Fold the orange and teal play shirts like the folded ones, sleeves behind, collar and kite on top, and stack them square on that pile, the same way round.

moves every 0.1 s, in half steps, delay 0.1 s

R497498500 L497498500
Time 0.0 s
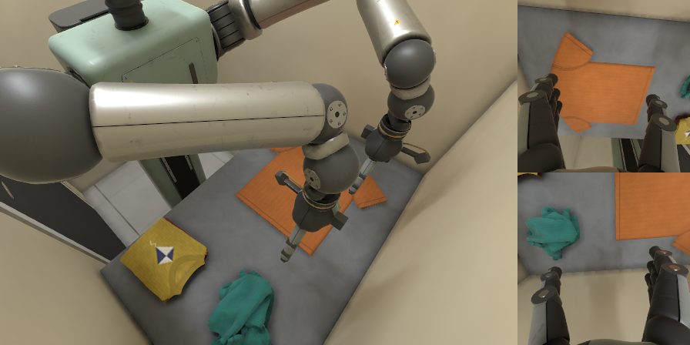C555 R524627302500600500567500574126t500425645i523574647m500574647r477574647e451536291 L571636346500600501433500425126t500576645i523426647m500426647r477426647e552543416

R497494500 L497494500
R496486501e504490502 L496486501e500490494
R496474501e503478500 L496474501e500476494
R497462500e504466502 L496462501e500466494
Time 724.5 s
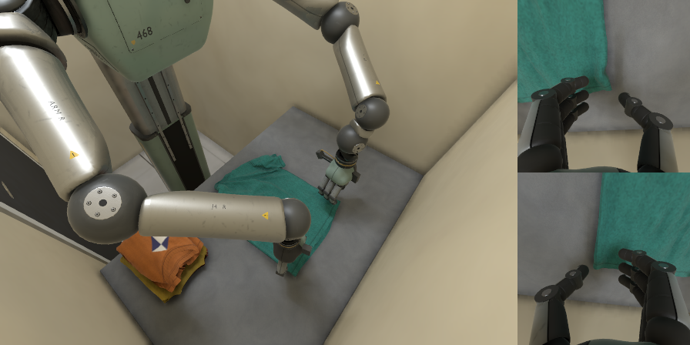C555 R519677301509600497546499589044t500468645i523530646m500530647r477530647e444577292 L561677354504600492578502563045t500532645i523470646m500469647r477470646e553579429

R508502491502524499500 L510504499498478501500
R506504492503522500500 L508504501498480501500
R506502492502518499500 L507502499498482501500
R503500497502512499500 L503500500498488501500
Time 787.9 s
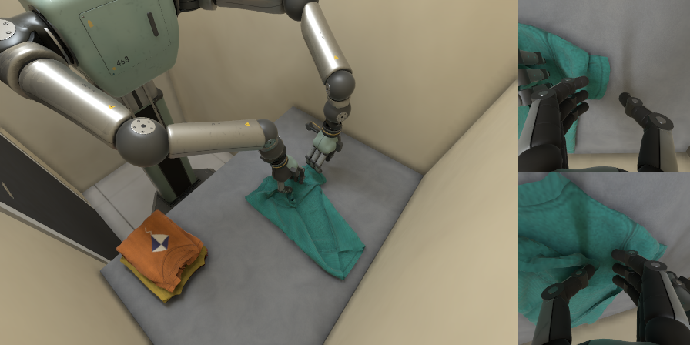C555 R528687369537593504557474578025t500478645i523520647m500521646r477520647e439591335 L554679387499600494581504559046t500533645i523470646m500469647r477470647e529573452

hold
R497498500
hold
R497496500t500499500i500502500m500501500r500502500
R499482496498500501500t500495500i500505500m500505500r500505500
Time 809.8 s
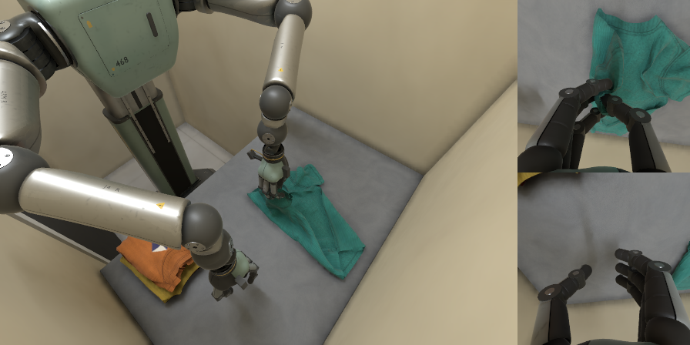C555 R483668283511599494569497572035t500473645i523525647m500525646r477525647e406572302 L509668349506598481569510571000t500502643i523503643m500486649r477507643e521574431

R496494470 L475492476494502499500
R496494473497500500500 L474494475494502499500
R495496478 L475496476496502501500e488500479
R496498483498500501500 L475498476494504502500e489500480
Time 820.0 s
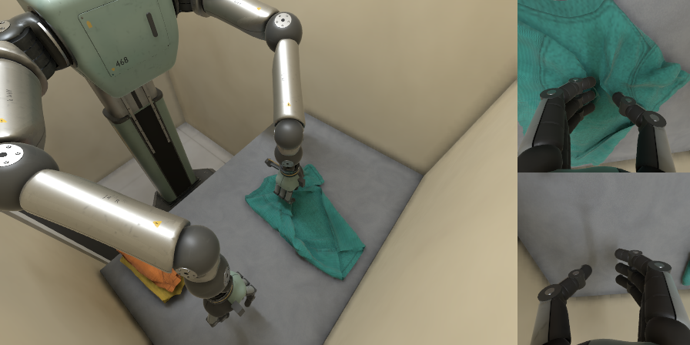C555 R482667270510599491569500573035t500473645i523525647m500525646r477525647e409572303 L526688362513599507568486572026t500522645i523480646m500479647r477480646e515581422

hold
hold
hold
hold
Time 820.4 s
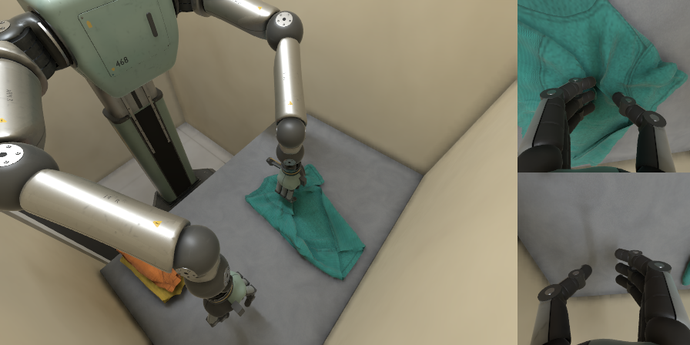C555 R482667270510599491569500573035t500473645i523525647m500525646r477525647e409572303 L527688362513599507568486572026t500522645i523480646m500479647r477480646e516581423

L508480509497502503500t500502500i500498500m500498500r500497500
L518460516494504505500t500506500i500494500m500495500r500494500
L528454521491506508500t500509500i500491500m500492500r500491500
L531460529490506510500t500508500i500492500m500492500r500492500
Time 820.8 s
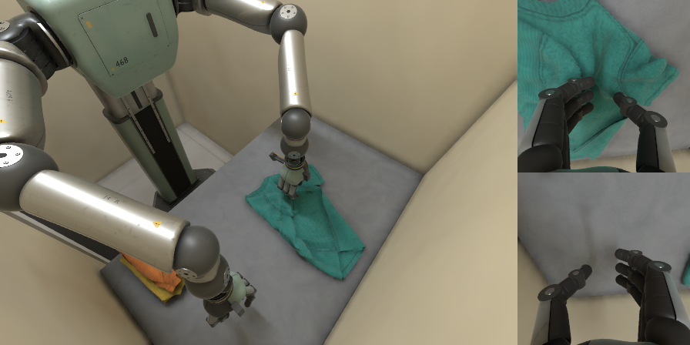C555 R482667270510599491569500573035t500473645i523525647m500525646r477525647e409572303 L529682364511599503570490571031t500525645i523476647m500476647r477476646e518578427

L539466535492506509500
L543474537493506508500t500503500
L547480539495506507500e516482541
Re511496507 L547484542494506505500
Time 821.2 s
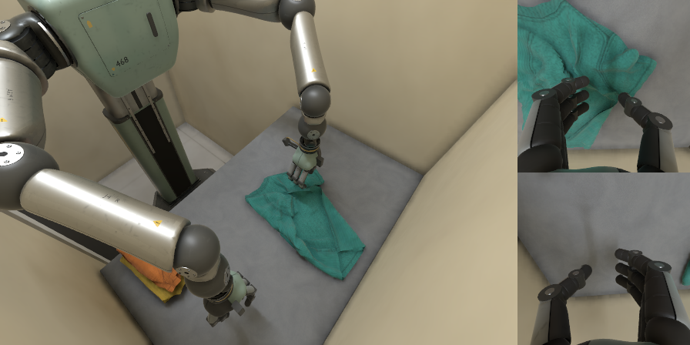C555 R482667271510599491569500573035t500473645i523525647m500525646r477525647e409572303 L538676371504600497573499568044t500531645i523470647m500470647r477470647e525574439

L544488542495506504500e512492537
L539492535497504503500
L522500524500502503500
L506496508
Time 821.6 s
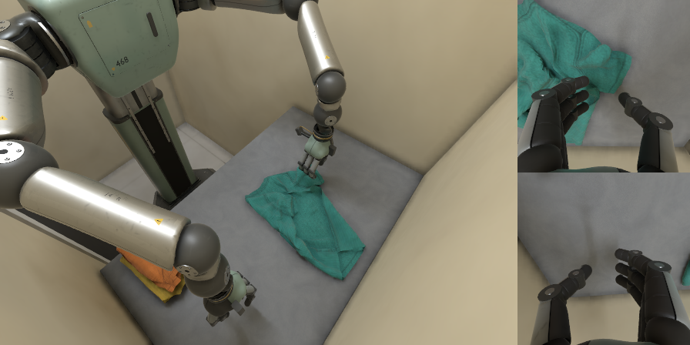C555 R482667271510599491569500573035t500473645i523525647m500525646r477525647e409571303 L547674379501600494576503565045t500532645i523470647m500470647r477470647e528571448

hold
hold
hold
hold
hold
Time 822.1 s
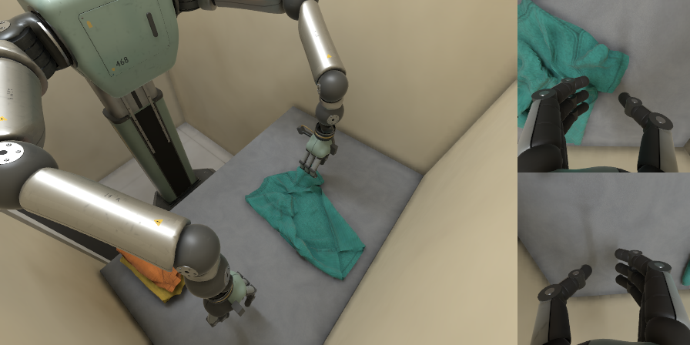C555 R482667271510599491569500573035t500473645i523525647m500525646r477525647e409571303 L547674379501600494576503565045t500532645i523470647m500470647r477470647e528571448

L497500500
hold
hold
hold
R499500514t500497500i500504500m500504500r500504500 L498498504
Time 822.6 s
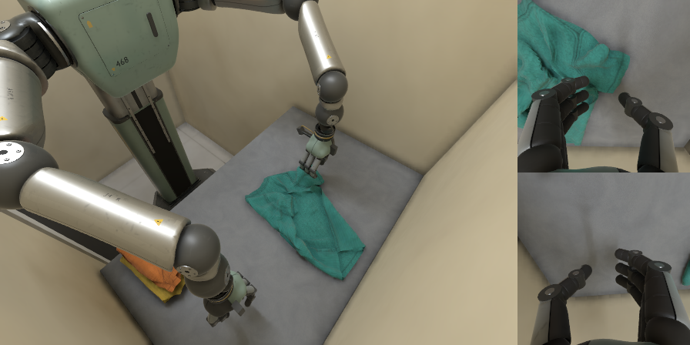C555 R482667270510599491569500573035t500473645i523525647m500525646r477525647e409571303 L547674379501600494576503565045t500532645i523470647m500470647r477470647e528571448

R500500526499502498500t500493500i500507500m500507500r500507500 L499498506500502500500
R502500532500502497500t500493500i500507500m500507500r500507500 L501500504
R504502533 L501500504500502500500
R502504534503500497500 L501500504
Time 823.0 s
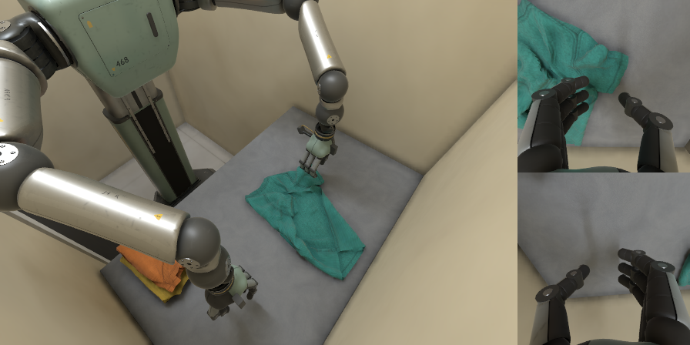C555 R482667275511599491569499572045t500468645i523531647m500531647r477531647e408571302 L548675379501600494577503564045t500532645i523470647m500470647r477470647e528571448

R502502537 L502500506498502501500
R503502539502500496500 L501500507
R504502540 L499502506499504498500
R503504542502500499500 L501502504
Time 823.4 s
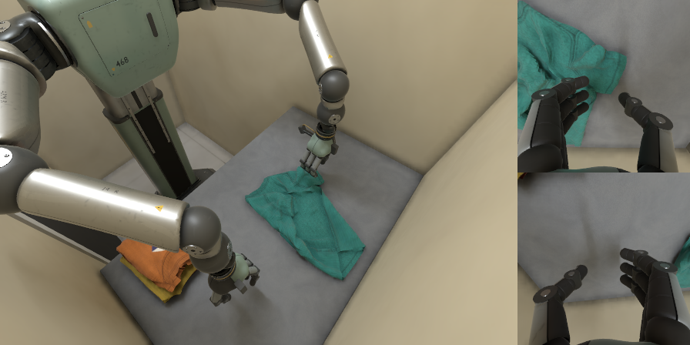C555 R484668282513599492569497572049t500466645i523533647m500533647r477533647e406572301 L548675380500600494577504563045t500532645i523470647m500470647r477470647e528571449

R504504543503500497500 L502502506500502500500
R505504545 L501502507500502500500
R504504546502500496500 L501502507500504500500
R505506547502500496500 L501502507
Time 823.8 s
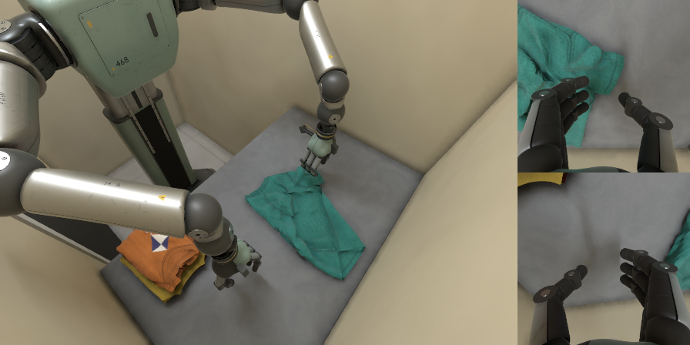C555 R485669291514599494569495572049t500466645i523533647m500533647r477533647e405573301 L549676381500600494579504561045t500532645i523470647m500470647r477470647e528572450

R505506547503500497500 L501502507500502500500
R506506549503500497500 L501502504500502500500
R505506550502500496500 L502502506500504500500
R505506550502500496500e509504505 L501502507
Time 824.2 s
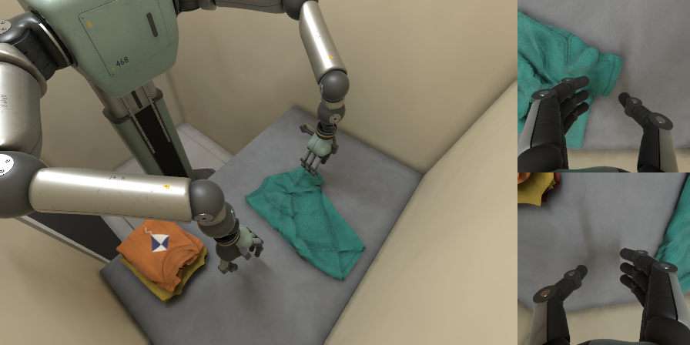C555 R487671301516599495569492572049t500466645i523533647m500533647r477533647e405575301 L549677382500600494580504560045t500532645i523470647m500470647r477470647e528572450

R505506550503500497500 L501502507498502501500
R506506552503500497500 L502504506498504501500
R506508555 L502506506
R507506556 L501504504500504500500
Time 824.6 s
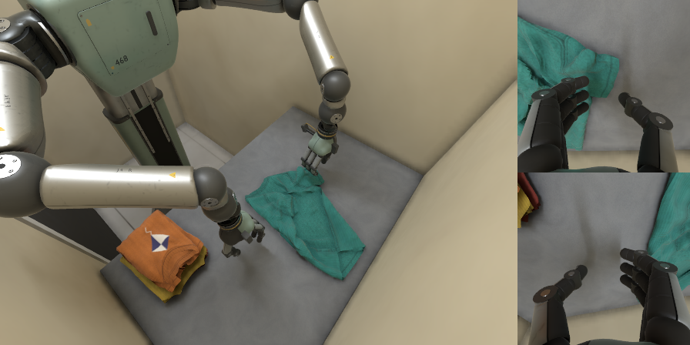C555 R488673312519598497569489571049t500466645i523533647m500533647r477533647e406576302 L550678383499600493582505558045t500532645i523470647m500470647r477470647e528572451

R507508559 L501502507
R508508563501500502500 L501502507500504500500
R507508566 L501504507500504500500
R509508568500500503500 L501506507500504500500
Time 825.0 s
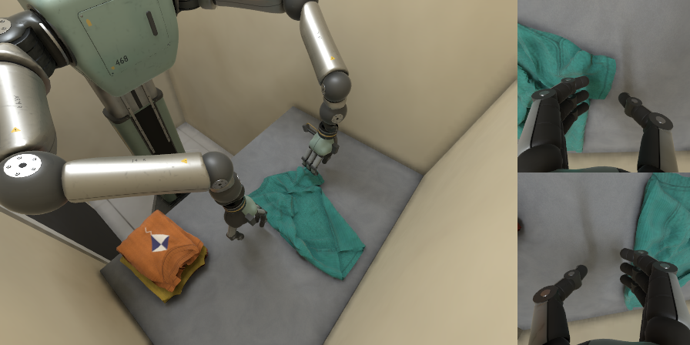C555 R490675325518598497569489571049t500466645i523533647m500533647r477533647e411579305 L551679384499600493583505555045t500532645i523470647m500470647r477470647e528573452

R508508563 L501506507500504500500
R508508558e536508525 L499504506
R506510555501500502500e532506523 L499504506500504500500
R505510547500498503500 L499506506
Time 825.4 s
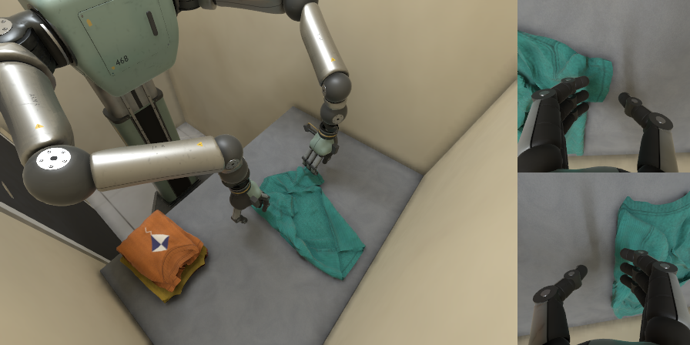C555 R492677338517599497570490571049t500466645i523533647m500533647r477533647e418581310 L552681385498600493584505553045t500532645i523470647m500470647r477470647e529573452

R503510539 L501506504500504500500
R500510528 L498506504
R498510517501500502500 L497506503503502500500
R498512510500500503500 L497508503502502499500
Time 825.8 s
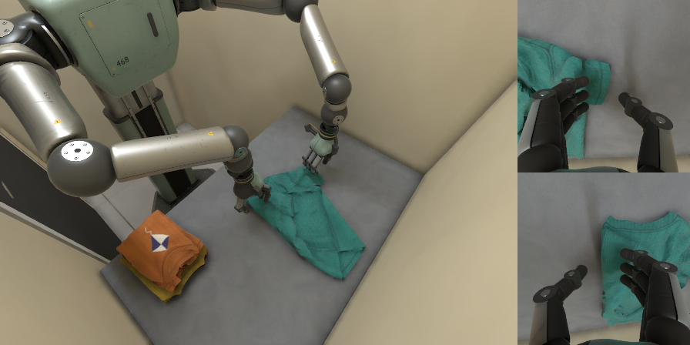C555 R494680347515599497569491572049t500466645i523533647m500533647r477533647e423583314 L552682386498600493586505551045t500532645i523470647m500470647r477470647e529574452

R497512505498500504500 L498510501500502500500
R497512505498500504500 L500510503
R498512504498500504500 L498510501
R498514504498500504500 L497510503
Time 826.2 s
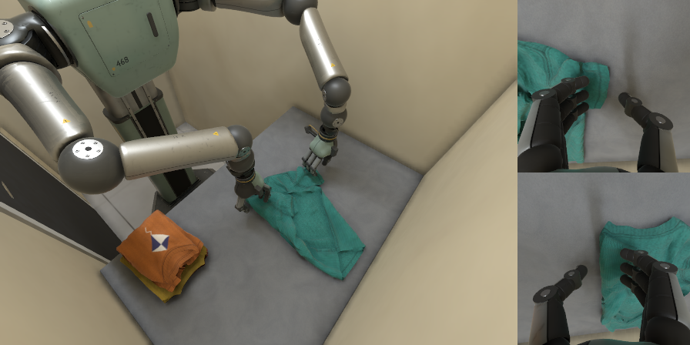C555 R494683349513599496569494572049t500466645i523533647m500533647r477533647e426584316 L552685387497600494586505550045t500532645i523470647m500470647r477470647e528576451

R497512503498500504500 L497512503
R497512503 L498512501
R497512503500500503500 L497512500
R497512500500500503500 L497510500
